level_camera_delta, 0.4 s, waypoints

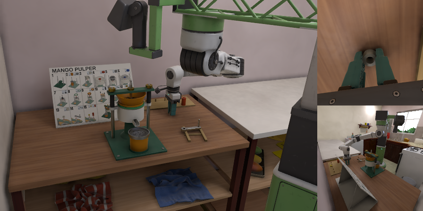R 100 687 1507, 0 100 0, -36 0 93, 22. Base. Camera 703, 2 40 92, 100 -4 0

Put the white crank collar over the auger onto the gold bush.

R491400491500500500478 B500500500
